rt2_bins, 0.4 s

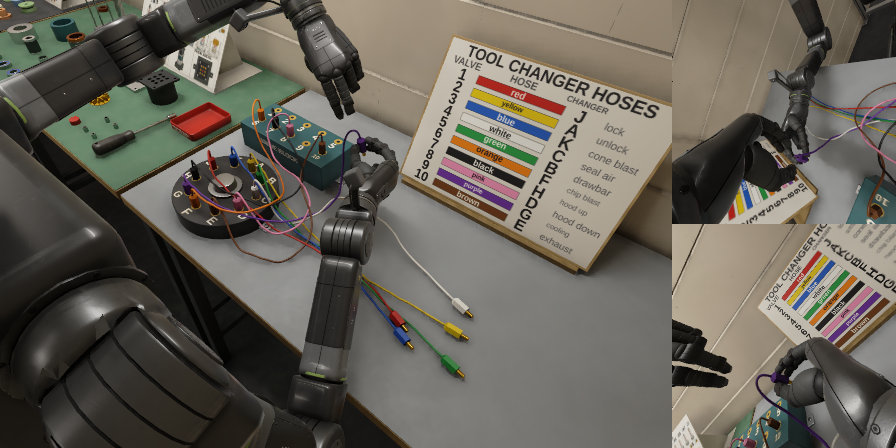R 547 -32 165, 50 86 0, 86 -50 0, 13, tips 14 37 124, 24 63 126, 6 68 125, -10 43 56, -22 42 51. L 530 10 250, 29 -17 -94, 50 87 0, 26, tips 15 -27 124, 24 -68 126, 7 -68 126, -10 -40 66, -22 -39 59. Base. Camera 17 -406 645, 53 43 -73, 64 -77 0

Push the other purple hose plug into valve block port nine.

0 128 128 128 128 128 128 255 129 128 128 128 128 128 128 128 128 128 128 128 128 128 128 127 120 125 128 128 128 187 128 128 128 128 128 128 128 128 128 128 128 128 128 128 128 128 128 128
